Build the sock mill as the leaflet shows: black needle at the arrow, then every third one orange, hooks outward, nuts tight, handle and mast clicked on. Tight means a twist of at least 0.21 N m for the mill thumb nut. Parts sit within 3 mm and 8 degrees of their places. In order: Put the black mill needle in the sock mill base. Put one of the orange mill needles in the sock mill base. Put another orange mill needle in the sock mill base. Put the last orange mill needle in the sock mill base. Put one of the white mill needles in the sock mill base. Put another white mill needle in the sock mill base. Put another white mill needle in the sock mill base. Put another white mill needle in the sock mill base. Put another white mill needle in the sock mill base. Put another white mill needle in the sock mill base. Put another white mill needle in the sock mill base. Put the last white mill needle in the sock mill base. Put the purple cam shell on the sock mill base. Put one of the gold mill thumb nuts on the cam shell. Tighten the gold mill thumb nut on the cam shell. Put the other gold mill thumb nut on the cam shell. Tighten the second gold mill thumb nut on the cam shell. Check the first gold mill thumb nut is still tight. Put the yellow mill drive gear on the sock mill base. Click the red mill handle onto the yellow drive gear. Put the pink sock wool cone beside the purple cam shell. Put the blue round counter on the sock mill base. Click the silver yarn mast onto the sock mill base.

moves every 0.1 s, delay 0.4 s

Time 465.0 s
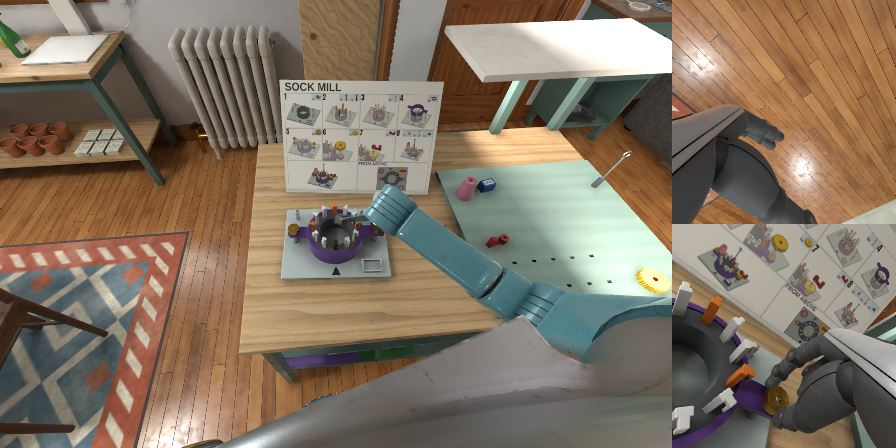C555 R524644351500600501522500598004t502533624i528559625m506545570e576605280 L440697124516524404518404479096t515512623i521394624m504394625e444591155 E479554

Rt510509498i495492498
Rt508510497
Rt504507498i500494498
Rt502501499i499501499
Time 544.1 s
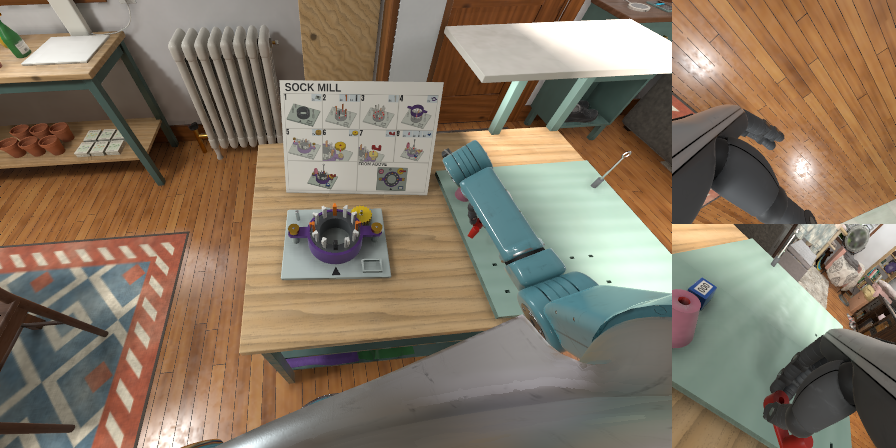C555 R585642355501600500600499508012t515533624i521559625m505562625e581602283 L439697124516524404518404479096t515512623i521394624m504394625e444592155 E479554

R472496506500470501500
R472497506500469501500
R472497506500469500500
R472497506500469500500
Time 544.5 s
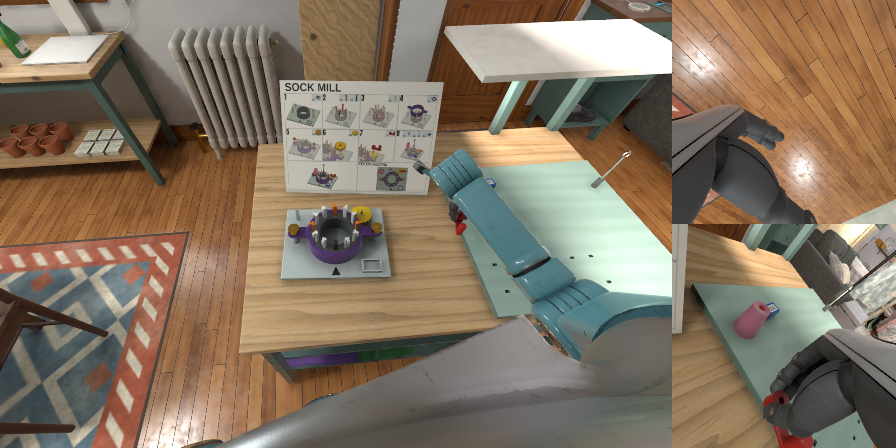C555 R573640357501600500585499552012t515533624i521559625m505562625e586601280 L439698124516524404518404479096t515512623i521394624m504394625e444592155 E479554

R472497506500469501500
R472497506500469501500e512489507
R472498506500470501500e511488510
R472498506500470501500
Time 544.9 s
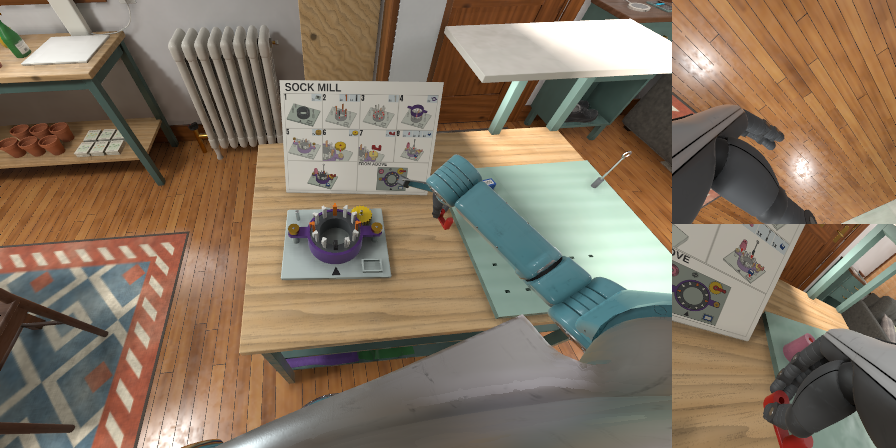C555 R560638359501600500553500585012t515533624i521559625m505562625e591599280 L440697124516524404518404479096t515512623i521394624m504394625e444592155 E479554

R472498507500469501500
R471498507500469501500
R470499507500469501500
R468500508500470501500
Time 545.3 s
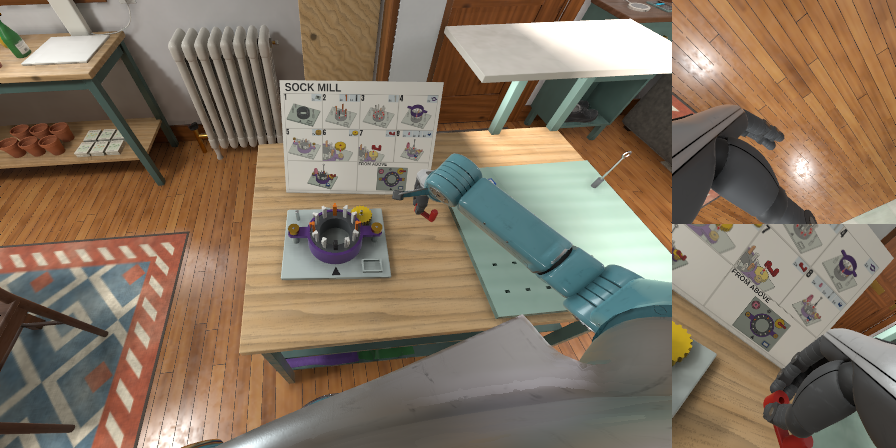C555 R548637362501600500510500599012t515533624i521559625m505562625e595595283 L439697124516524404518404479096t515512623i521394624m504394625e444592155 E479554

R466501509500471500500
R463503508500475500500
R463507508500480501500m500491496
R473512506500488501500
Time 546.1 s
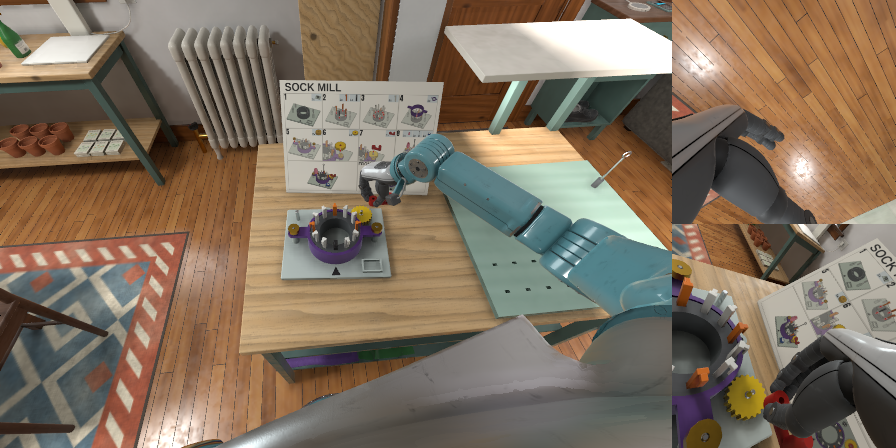C555 R520639367500600500432500574012t515533624i521559625m505562625e587589298 L439697124516524404518404479096t515512623i521394624m504394625e444592155 E479554

hold
R500501500500502500500
R500502500501504501500
R499503500501505501500
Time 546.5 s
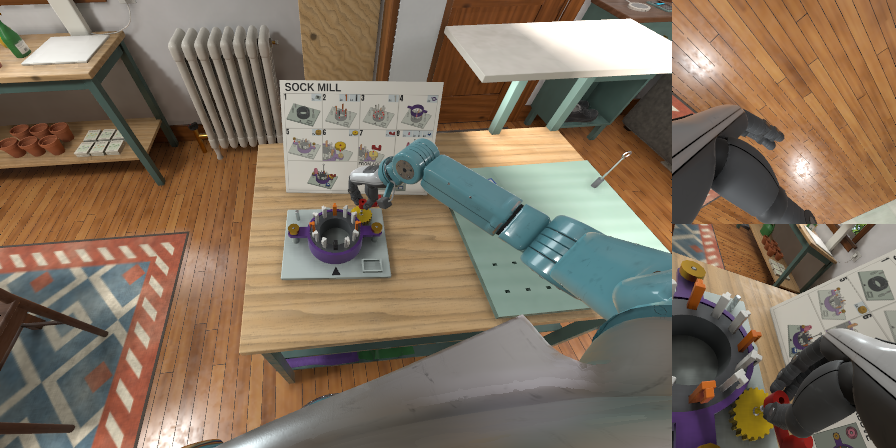C555 R516643368500600500429500570012t515533624i520559625m504561625e583590300 L439697124516524404518404479096t515512623i521394624m504394625e444592155 E479554

R499503500500506501500
R500503500500505500500
R500505500
R500505500
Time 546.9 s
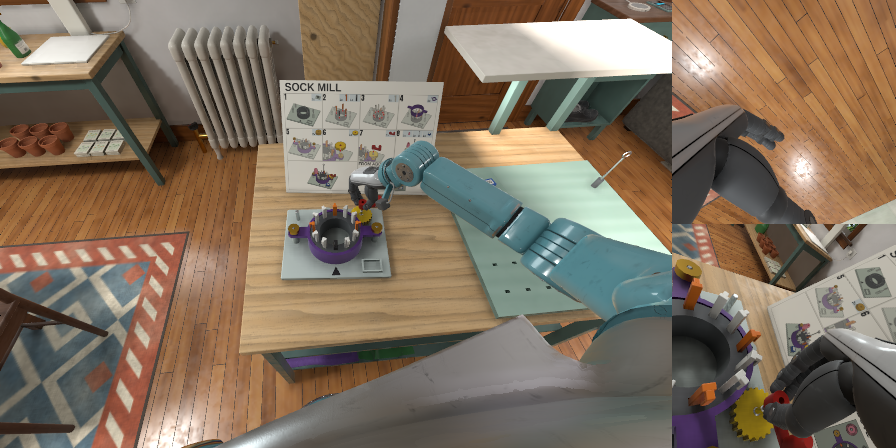C555 R516643368499600501431499573012t515533624i520559625m504561625e583591299 L439697124516524404518404479096t515512623i521394624m504394625e444592155 E479554

R500504500
R500503500
R500503500
R500503500
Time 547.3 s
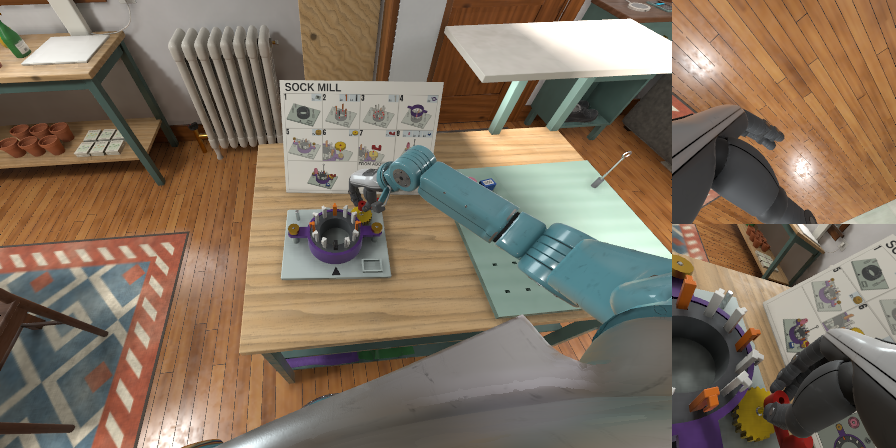C555 R515645368499600501435499576012t515533624i520559625m504561625e582592298 L439697124516524404518404479096t515512623i521394624m504394625e444592155 E479554

R500503500
R500503500
R500503500
R500504500
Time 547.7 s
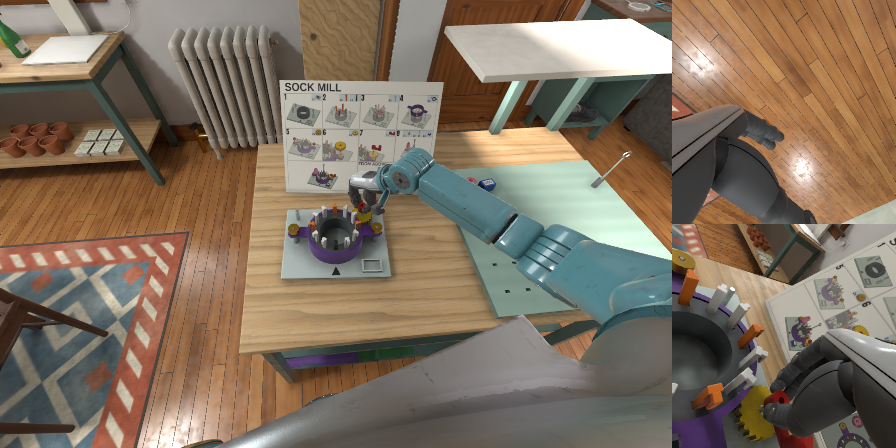C555 R515646368499600501435499576012t515533624i520559625m504561625e581593297 L439697124516524404518404479096t515512623i521394624m504394625e444592155 E479554

R500505500
R500506500
R500506500
R500505500
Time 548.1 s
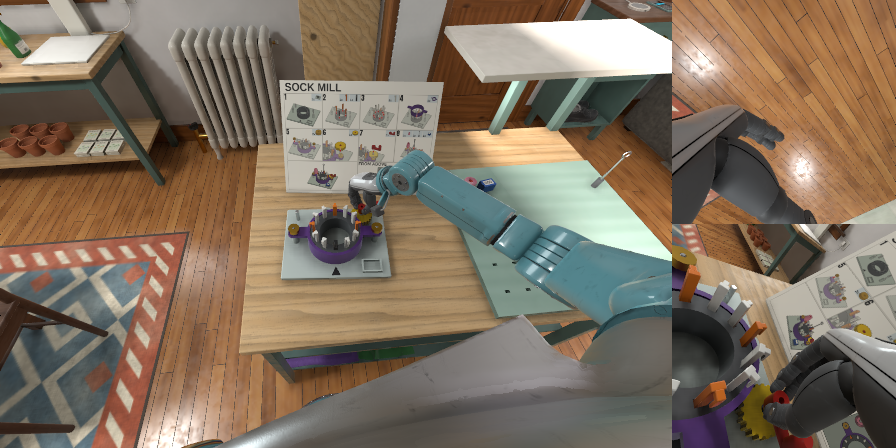C555 R515648368499600501435499576012t515533624i520559625m504561625e581593297 L439697124516524404518404479096t515512623i521394624m504394625e444592155 E479554

R500504500
R500504500
hold
hold
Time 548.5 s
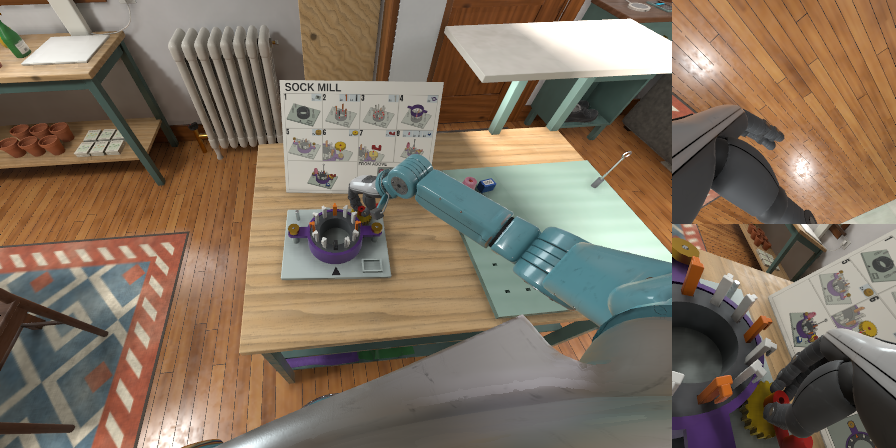C555 R515650368499600501435499576012t515533624i520559625m504561625e580594297 L439697124516524404518404479096t515512623i521394624m504394625e444592155 E479554

hold
R500500500
hold
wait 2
R500501501t502519494i500489496m500493497
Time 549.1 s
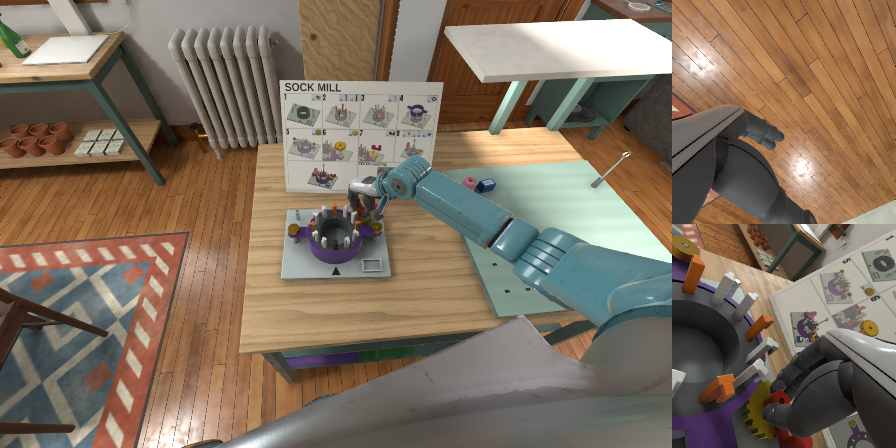C554 R518648371499600501436498577012t515533624i520558625m504561624e582592299 L440695128515524404518404478096t515512623i521394624m504394625e445589159 E479554

Rt501508498i500495499m500497499
Rt500499500i500501500m500501500
hold
R500501500t500499500i499502500m500502500
Rt500499500i500502500m500503500
Rt500496500i500505500m500505500
Rt500492500i500510500m500507501
Rt500493500
Rt500496500i500505500
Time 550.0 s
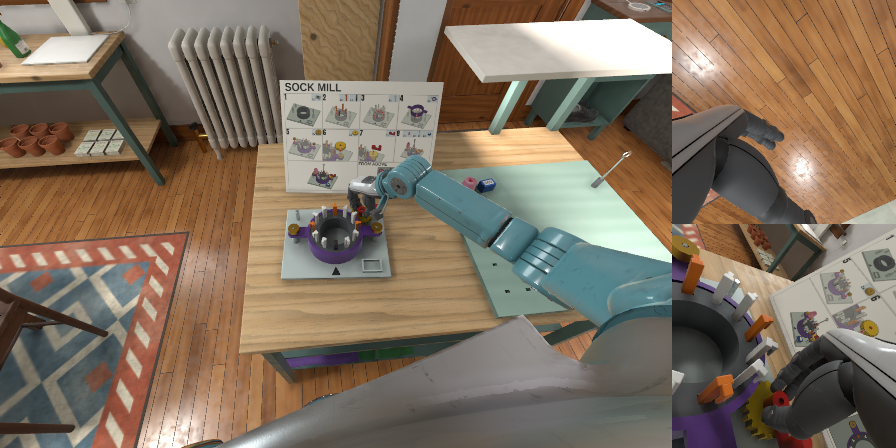C555 R515650368499600501435499576016t515530624i520560625m504562625e580594297 L439697124516524404518404479096t515512623i521394624m504394625e444592155 E479554

hold
Ri501500500m500501500
hold
hold
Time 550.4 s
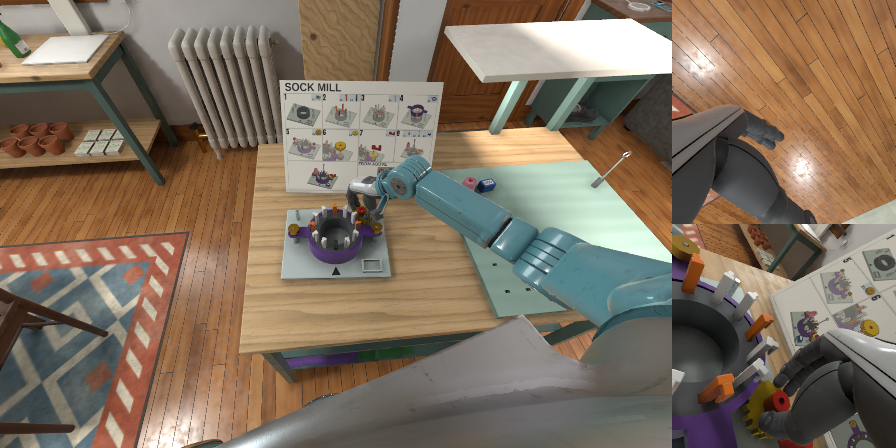C555 R515651368499600501435499576031t515523624i520570625m504569625e580594297 L439697124516524404518404479096t515512623i521394624m504394625e444592155 E479554

R500490500t500496500i500505500m500505500
R501480500t500491500i500510500m500510500
R506471502500502500500t500488500i500513500m500512500
R513467504500504500500i500509500
R527467508499510500500
R541469512499517500500
R550474514500524500500
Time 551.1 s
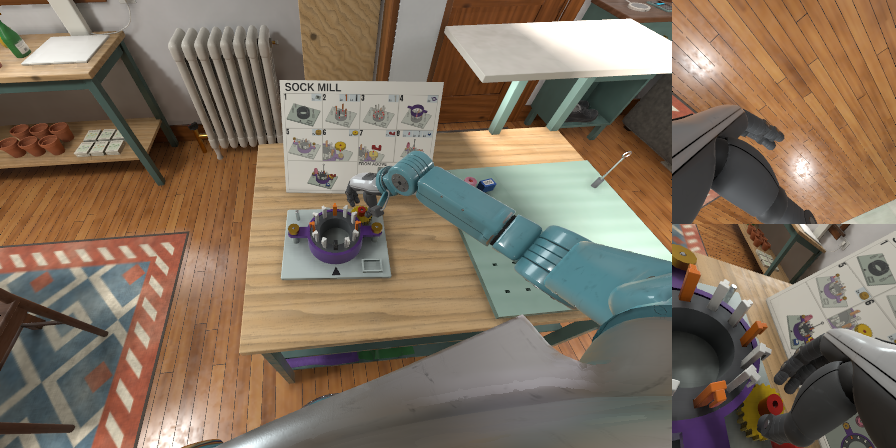C555 R515646368499600501435499576040t515519624i521574625m504575626e581593297 L439697124516524404518404479096t515512623i521394624m504394625e444592155 E479554

R554481514500528500500
R556489515499529499500
R557495516499529499500
R557502516500530499500
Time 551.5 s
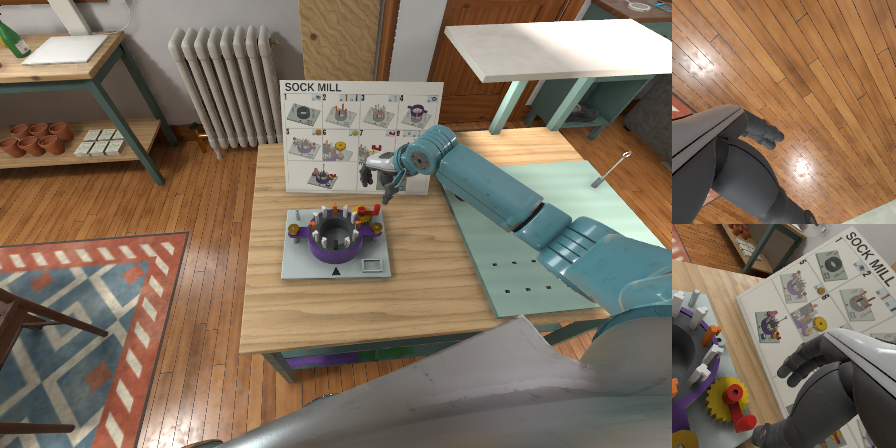C555 R526633372499600501447499585057t515511624i521583625m504583626e589588298 L440697124516524404518404479096t515512623i521394624m504394625e444592155 E479554

R557507516500530499500
R556511516500529500500
R554514515500527500500
R548515513500521499500
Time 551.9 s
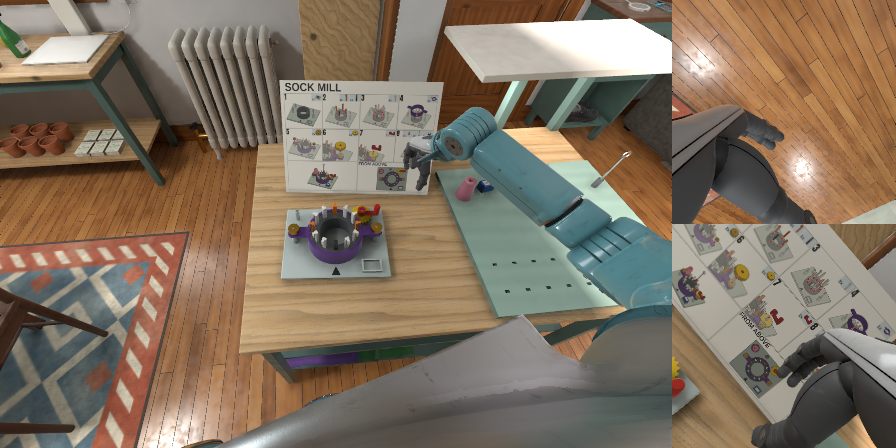C555 R550627378500600500487500599058t515510624i521583625m504583626e596586295 L439697124516524404518404479096t515512623i521394624m504394625e444592155 E479554

R542515512500515499500
R535513510500510499500
R526511507500505499500
R515506504
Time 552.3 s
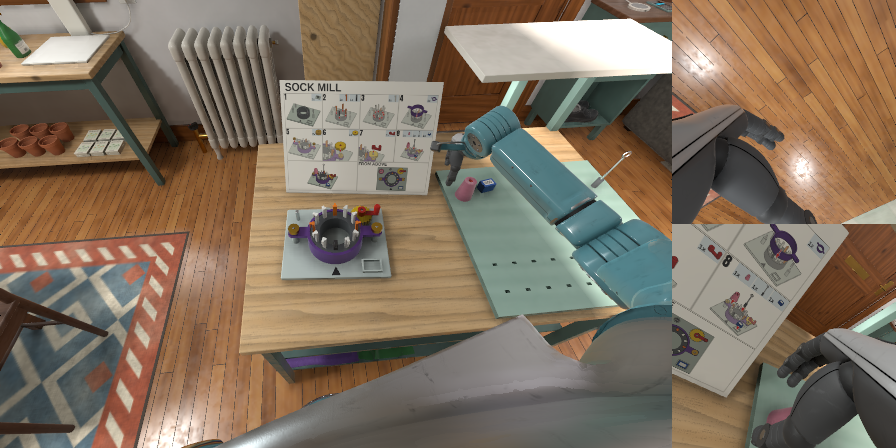C555 R574631385499600500530500595058t515510624i521583625m504583626e597586294 L439697124516524404518404479096t515512623i521394624m504394625e444592155 E479554

hold
hold
R499500500500500500500
R500502500
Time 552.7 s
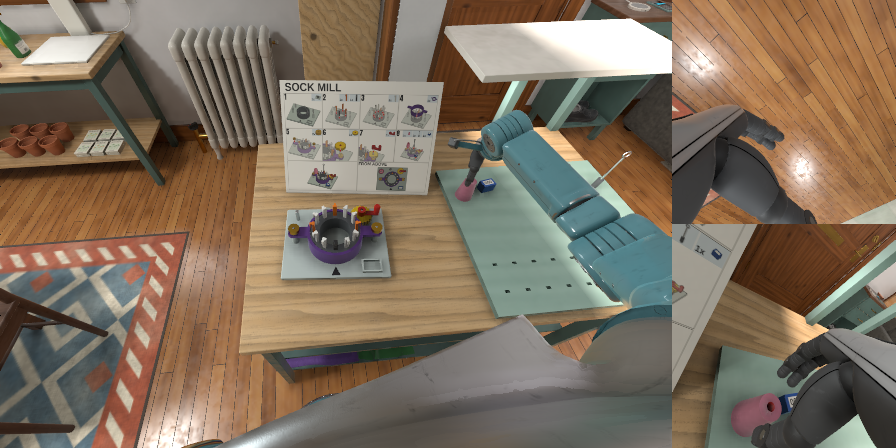C555 R590637389500600499545501589058t515510624i521583625m504583626e595585296 L439697124516524404518404479096t515512623i521394624m504394625e444592155 E479554

R499507500
R499513499501500500500
R499517499
R500517500
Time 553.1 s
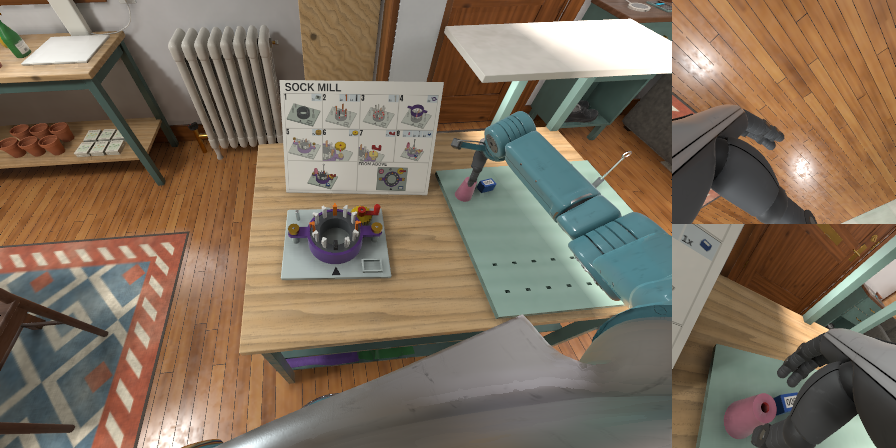C555 R591637390500600499545500589058t515510624i521583625m504583626e595585296 L439697124516524404518404479096t515512623i521394624m504394625e444592155 E479554

R500514500
R500510500
R500506500
hold
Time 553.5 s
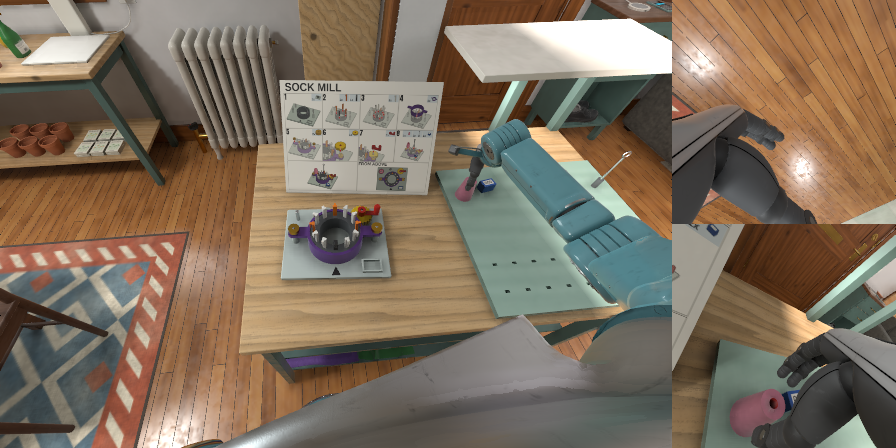C555 R591642390500600500545500589058t515510624i521583625m504583626e594586296 L439697124516524404518404479096t515512623i521394624m504394625e444592155 E479554

hold
hold
Rt501506500i500495500m500495500
hold
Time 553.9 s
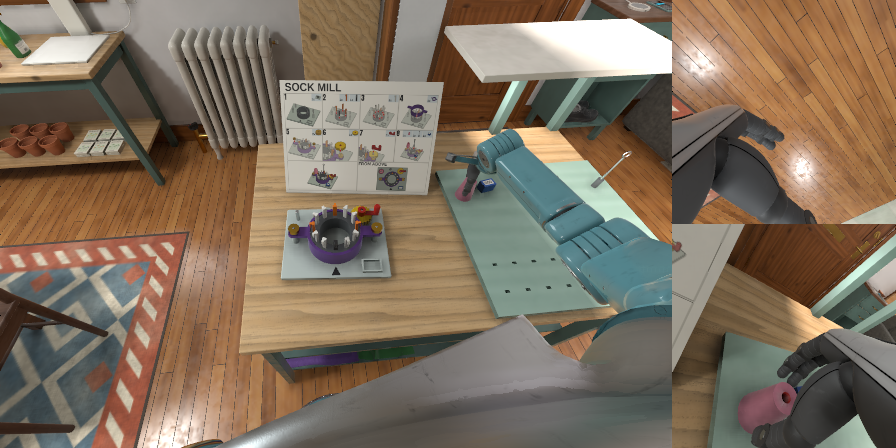C555 R591646390500600500545500589058t515510624i521583625m504583626e592587296 L439697124516524404518404479096t515512623i521394624m504394625e444592155 E479554

Rt500506500i500495500m500495500
Rt500504500i500495500m500494500
Rt500504500i500495500m500494500
Ri500495500m500494500
Rt500504500i500495500m500494500
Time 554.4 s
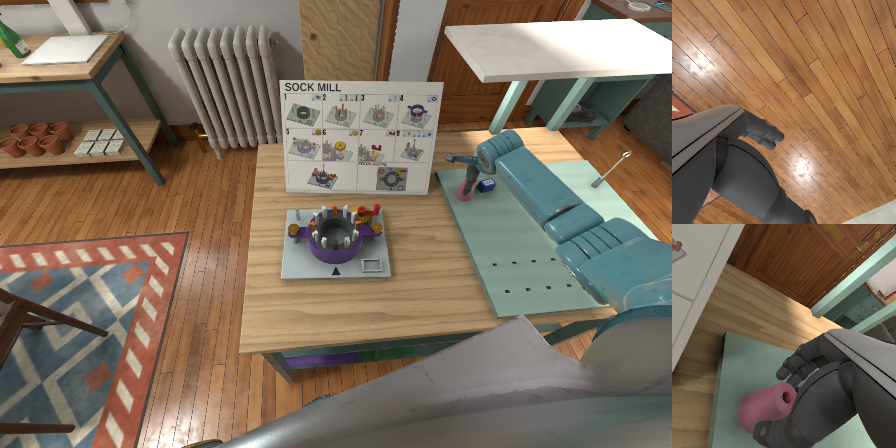C555 R591646390500600500545500589049t515515624i521579625m504579626e592587296 L439697124516524404518404479096t515512623i521394624m504394625e444592155 E479554

Rt500504500i500495500m500494500
Rt500504500i500495500m500494500
Rt500504500i500495500m500494500
Rt500499500i500495500m500499499
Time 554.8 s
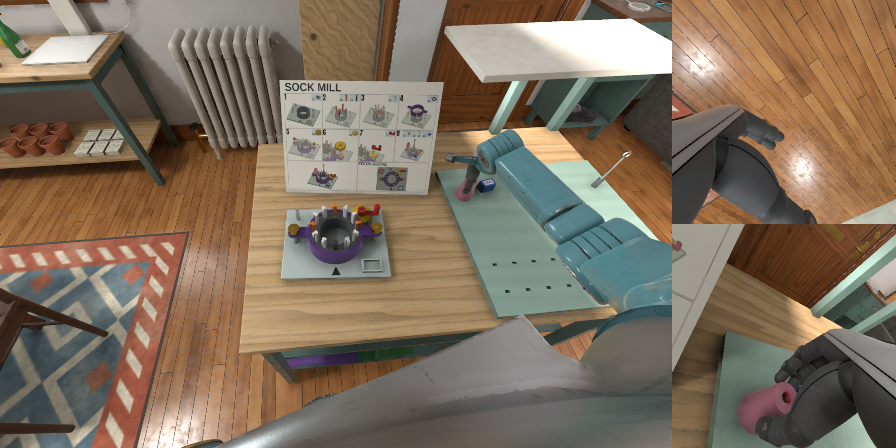C555 R591646390500600500545500589039t515519624i521573625m504572626e592587296 L439697124516524404518404479096t515512623i521394624m504394625e444592155 E479554

Rt500499500i500495500m500500499
Rt500504500i500499500m500497499
Rt501511498i500497499m500495499
Rt501512498i500496499
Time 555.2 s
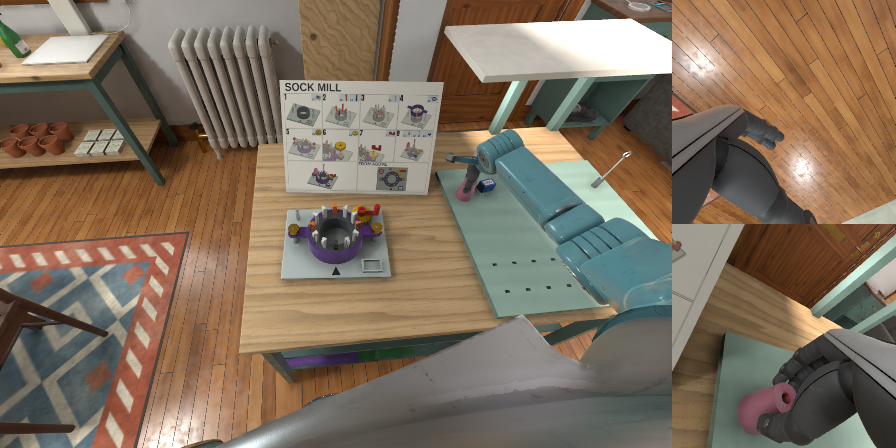C555 R591646390500600500545500589031t515522625i521568625m504567626e592587296 L439697124516524404518404479096t515512623i521394624m504394625e444592155 E479554

Rt501512497i499495498
Rt500512497i499494498m501495498
hold
Rt500511498
hold
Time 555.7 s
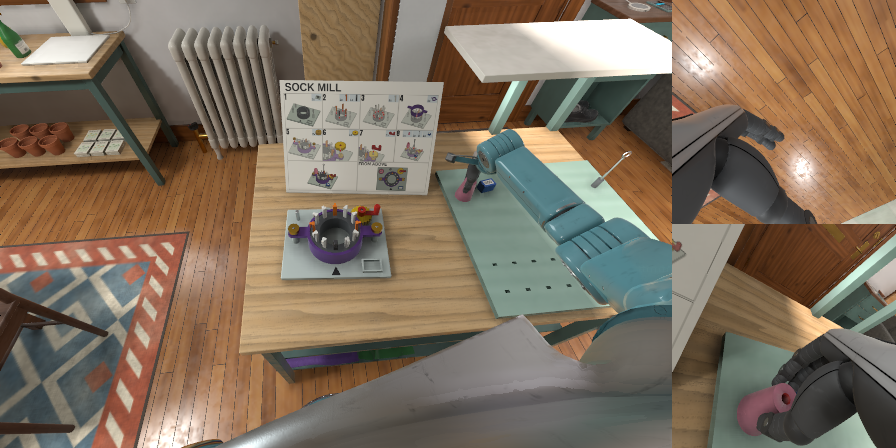C555 R591646390500600500545500589029t516522624i521566625m504566625e592587296 L439697124516524404518404479096t515512623i521394624m504394625e444592155 E479554

hold
R499488500e507494500
R497475499
R488467498500499500500t500512498
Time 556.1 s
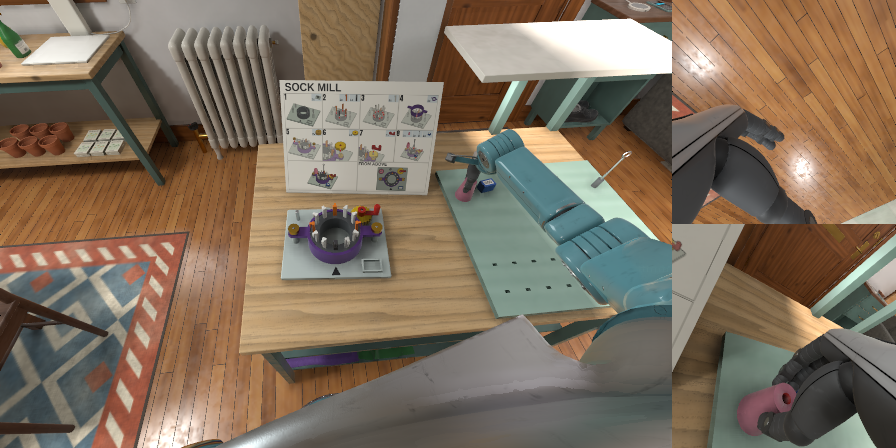C555 R591646390500600500545500589028t516523624i521566625m504566625e592587296 L439697124516524404518404479096t515512623i521394624m504394625e444592155 E479554

R476466496
R461469493499497500500
R449474491499495500500t501514497i500493498m500494498
R441481489500493501500t501515496i500492498m500493498
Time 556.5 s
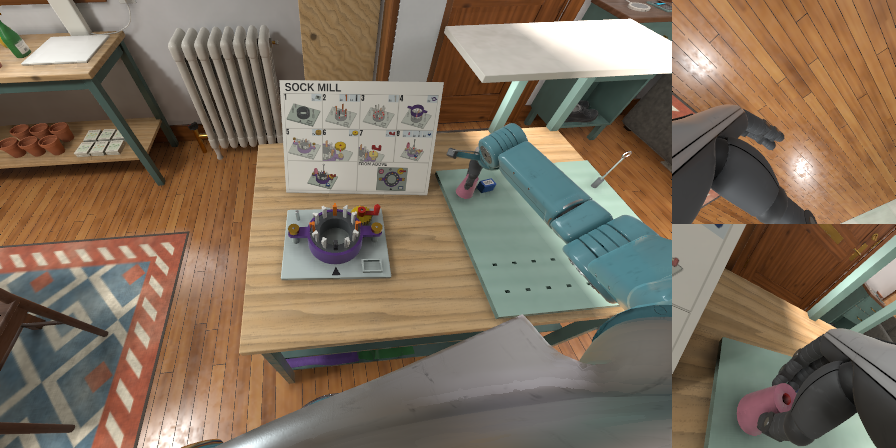C555 R590641390500600500545499589028t515523624i521566625m504566625e595586296 L439697124516524404518404479096t515512623i521394624m504394625e444592155 E479554

R439486489500492501500t501516496
R438490489499491500500
R438492489499491500500t501511498i499495499m500494498
R438494489500491500500
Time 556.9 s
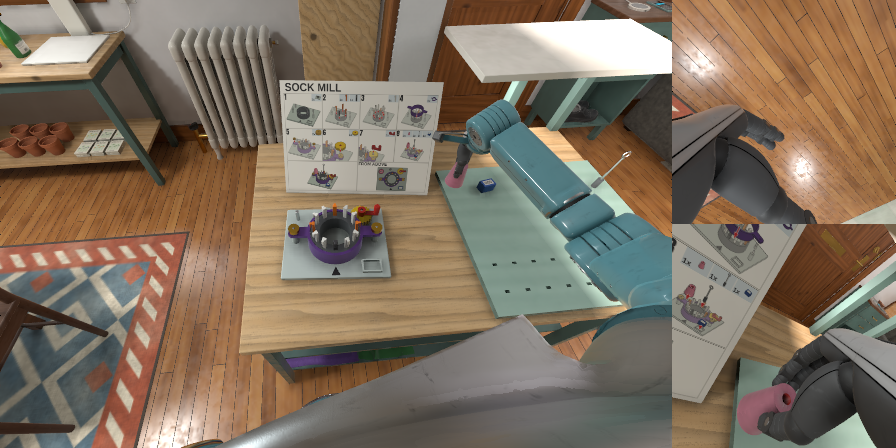C555 R575628387500600500541500591028t515523624i521566625m504566625e594586297 L439697124516524404518404479096t515512623i521394624m504394625e444592155 E479554

R438495488500491500500i499494499e471505510
R438496488500491501500e469503510
R438496489499491501500t501512497i500493498e466503509
R438496489500491501500t501511498i500494498e463502509
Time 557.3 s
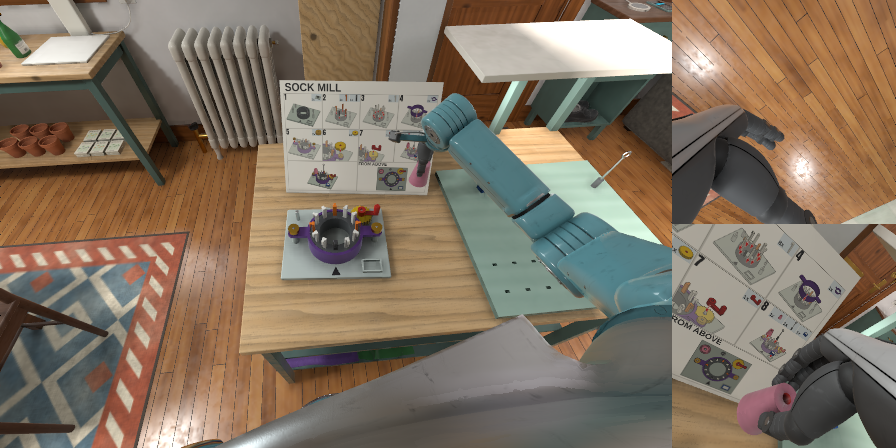C555 R548623381500600500530500596028t515524624i521566625m504566626e584589300 L439697124516524404518404479096t515512623i521394624m504394625e444592155 E479554

R438497488500491500500e461500507
R438499489500491500500e459498505
R438502489500492501500t500512497e458497504
R439508489500493501500t501514497i500494498m501494498e458497501
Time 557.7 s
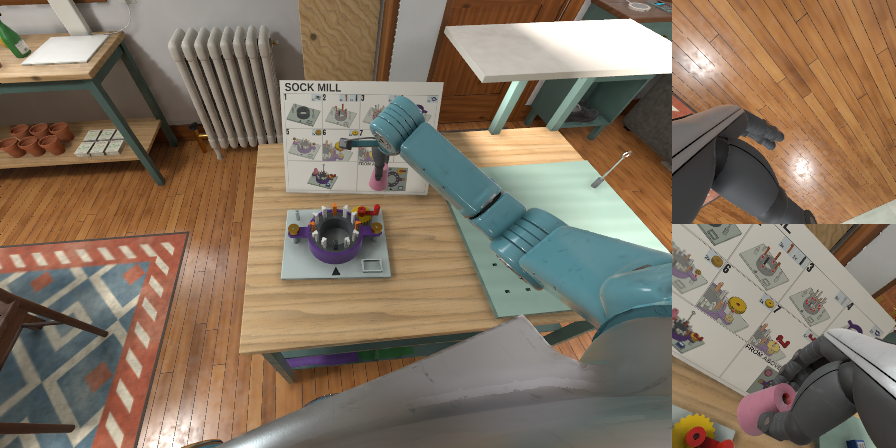C555 R522621376500600500517500599028t515523624i521566625m504566625e570591304 L439697124516524404518404479096t515512623i521394624m504394625e444592155 E479554

R442513489500494500500t500512497e459496498
R452521490500495500500t501514497
R465527493t501515496i499493498m500493497
R482529496500499501500t501516496i499492498
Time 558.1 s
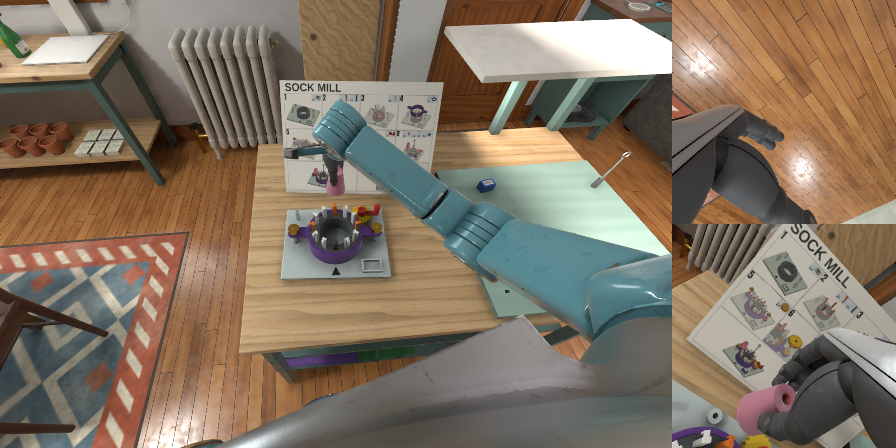C555 R495621371500600500504500600028t515523624i521565625m504566625e553591306 L439698124516524404518404479096t515512623i521394624m504394625e444592155 E479554

R494525499
R500515500
R500505500t500511498i500495499m501494498
hold
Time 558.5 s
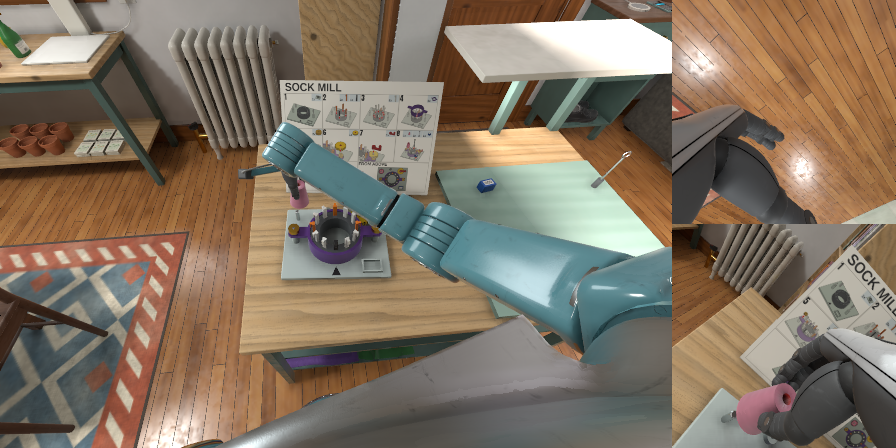C555 R474629367500600499497501600028t515523624i521565625m504566625e537589304 L440697124516524404518404479096t515512623i521394624m504394625e444592155 E479554

hold
Rm500494498
R500501500501500499500
R500502500
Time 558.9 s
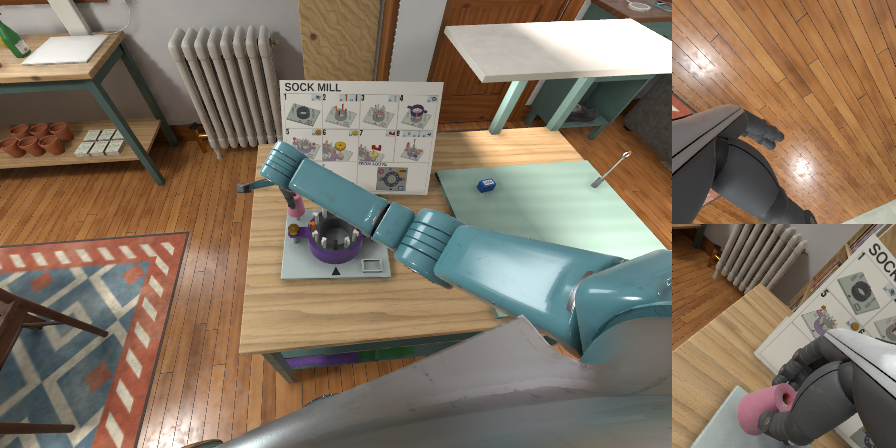C555 R472636367499600499497501600027t515523624i521566625m504566625e536590302 L439697124516524404518404479096t515512623i521394624m504394625e444592155 E479554

R499503500500500499500
R500503501500500499500
R500503501
R500503500
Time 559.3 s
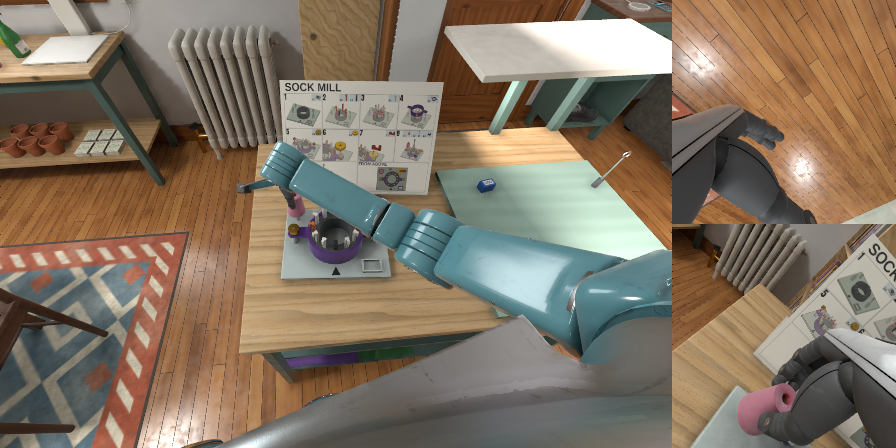C555 R472636367500600500497500600028t515523624i521565625m504566625e536590302 L439697124516524404518404479096t515512623i521394624m504394625e444592155 E479554

R500503500
R500502500
R500502500
R500503500
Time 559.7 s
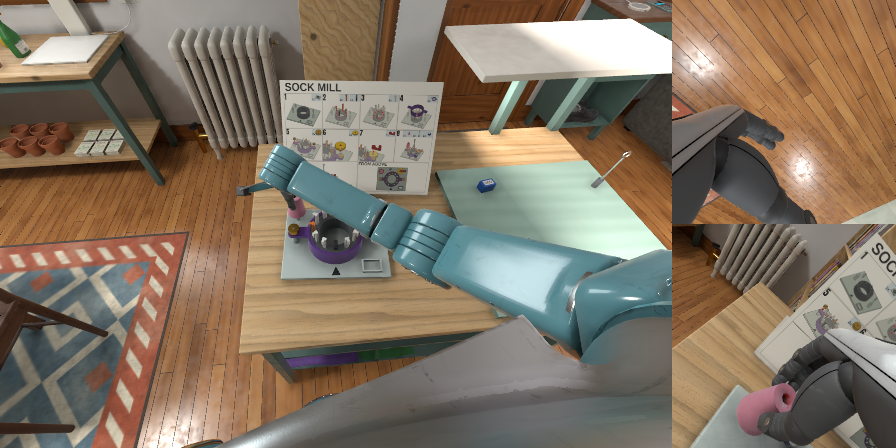C555 R472638367501600500497500600028t515523624i521565625m504566625e535590302 L439697124516524404518404479096t515512623i521394624m504394625e444592155 E479554

R500504500
R500504500
R500504500
R500505500
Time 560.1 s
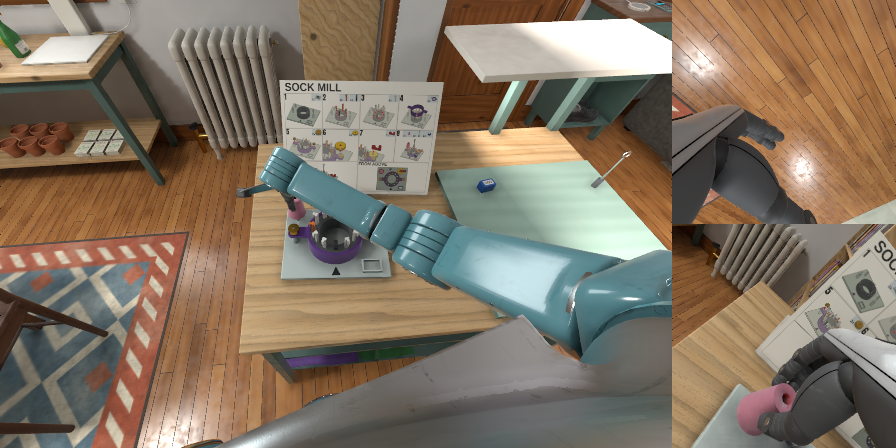C555 R472639367501600500497500600028t515523624i521565625m504566625e535590302 L439697124516524404518404479096t515512623i521394624m504394625e444592155 E479554

R500506500
R500506500
R500505500
R500505500
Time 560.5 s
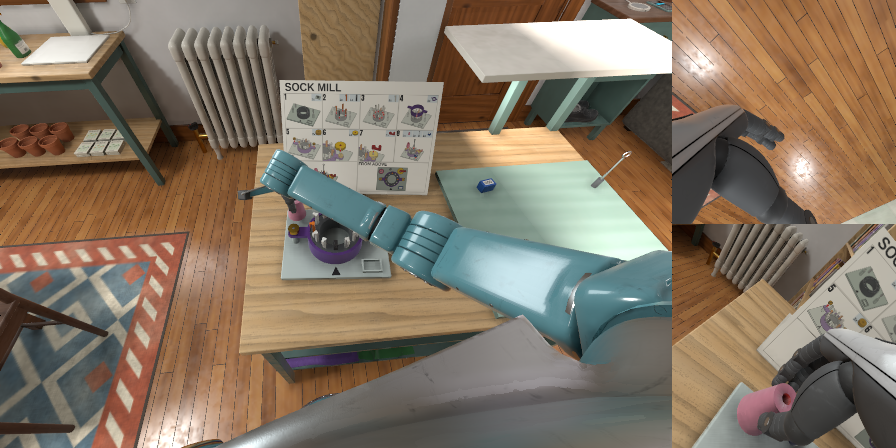C555 R472640367501600500497500600028t515523624i521565625m504566625e534591302 L439697124516524404518404479096t515512623i521394624m504394625e444592155 E479554

R500506500
R500506500
R500506500
R500505500
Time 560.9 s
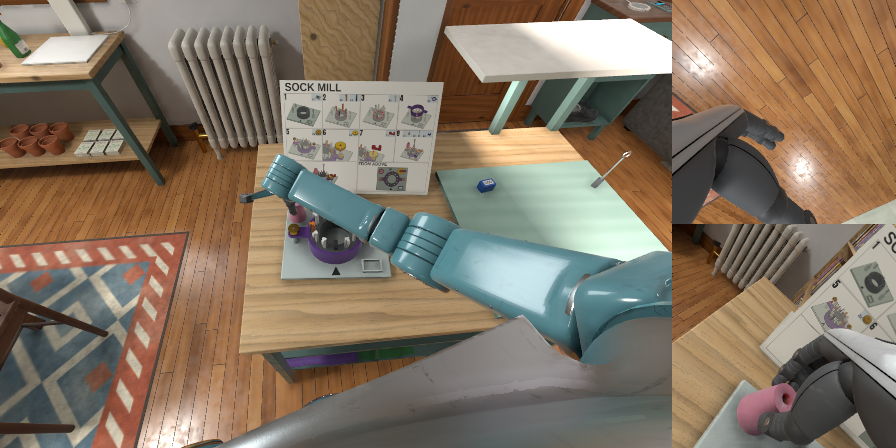C555 R472643367501600500497500600028t515523624i521565625m504566625e534591301 L439697124516524404518404479096t515512623i521394624m504394625e444592155 E479554

R500504500
hold
R500501500
hold
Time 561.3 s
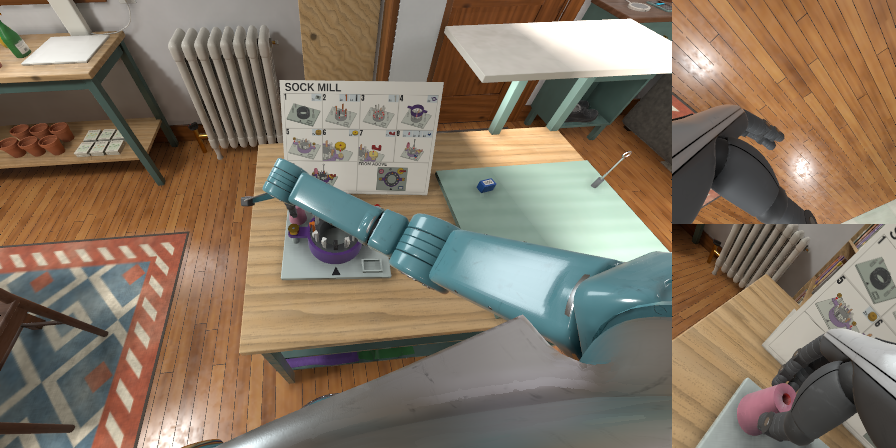C555 R472645367501600500497500600028t515523624i521565625m504566625e533591301 L439697124516524404518404479096t515512623i521394624m504394625e444592155 E479554

hold
Rt501506499i500498499m500497499
Rt500499500i500499500m500499500
Ri500501500m500501500
Rt500498500i500502500m500502500
Rt500498500i500503500m500503500
Rt500497500i500503500m500503500
Rt500492500i500510500m500510500
Rt500494500
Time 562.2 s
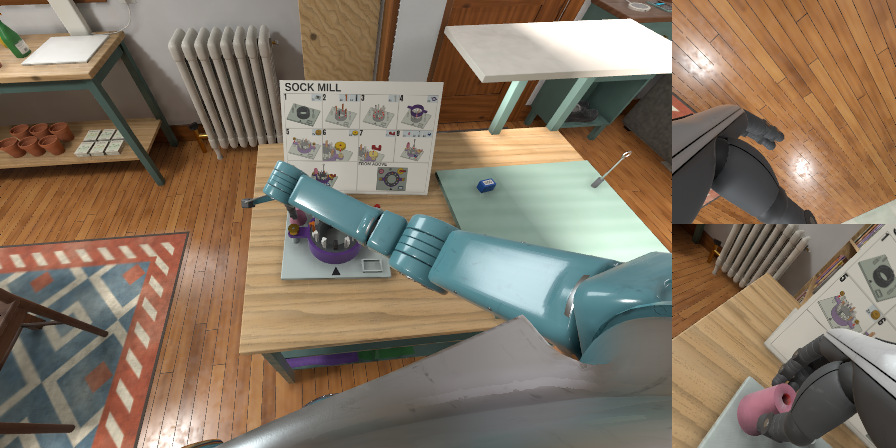C555 R472646367501600500497500600031t515521624i522566625m504567625e533591301 L439697124516524404518404479096t515512623i521394624m504394625e444592155 E479554

Rt500497500
Ri500503500
Rt500501500
hold
hold
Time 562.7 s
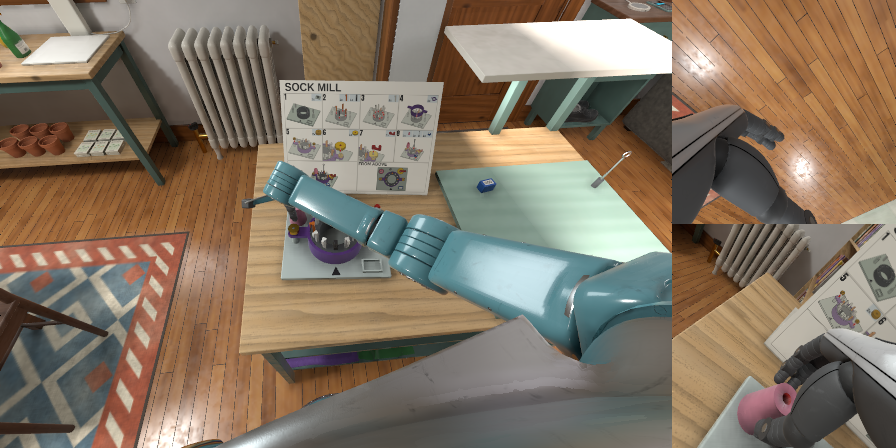C555 R472647367501600500497500600045t515515625i522575625m504576625e533591300 L439697124516524404518404479096t515512623i521394624m504394625e444592155 E479554

hold
R500490500t500501500
R501478500
R504468500
R508461499e513496509
R520457499
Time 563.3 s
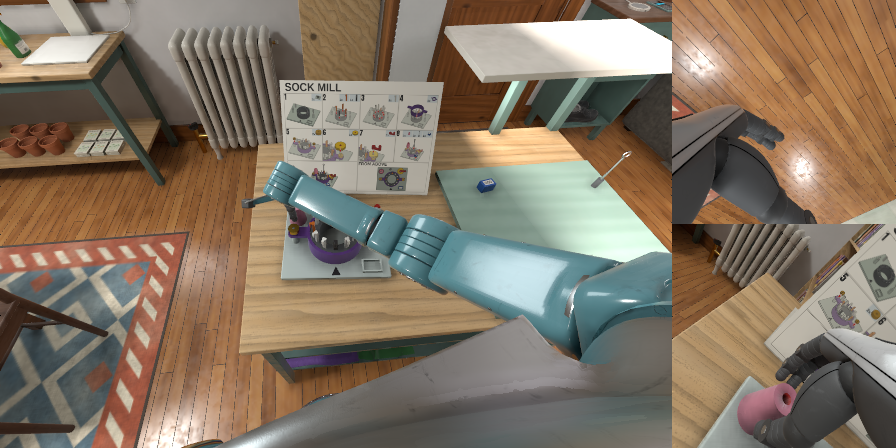C555 R472646367501600500497500600048t515515624i522578625m504578625e533591301 L439697124516524404518404479096t515512623i521394624m504394625e444592155 E479554

R532457499
R542461499
R546465499500499499500
R551473498
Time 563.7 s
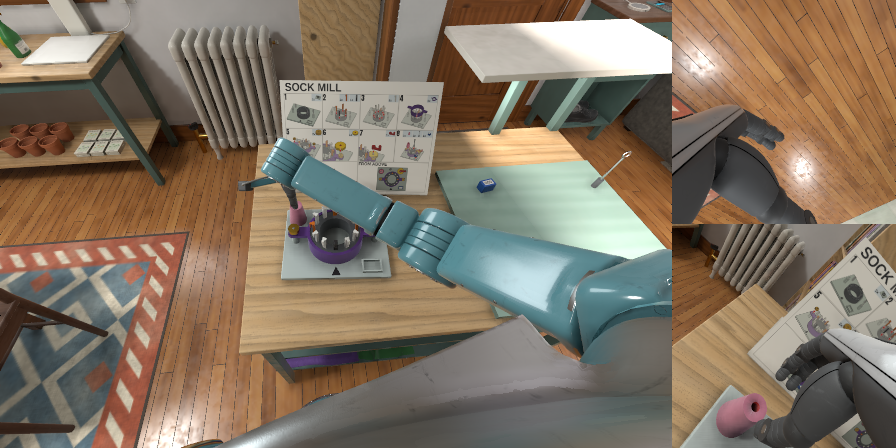C555 R475631367501600501497499600047t515516624i522578625m504578625e537591303 L439697124516524404518404479096t515512623i521394624m504394625e444592155 E479554

R555481498
R557490498e549499495
R556497499
R551502499
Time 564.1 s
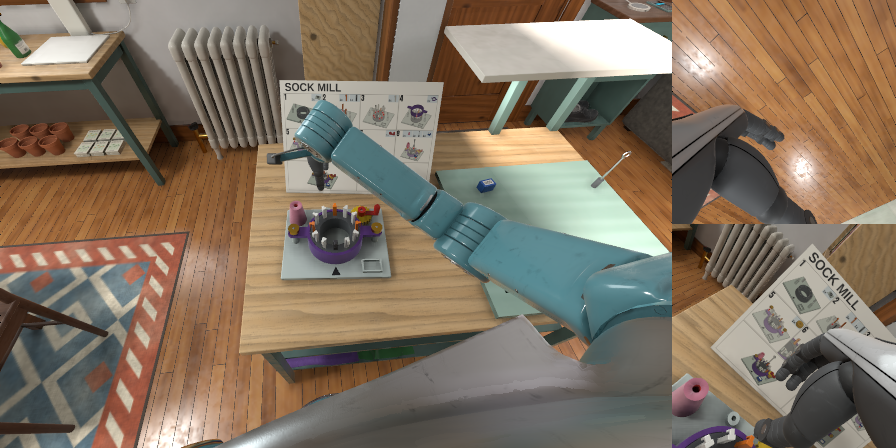C555 R493615366501600501496499600047t515516624i522578625m504578625e551591306 L439697124516524404518404479096t515512623i521394624m504394625e444592155 E479554

R545504498
R536505499
R526505499
R514503500
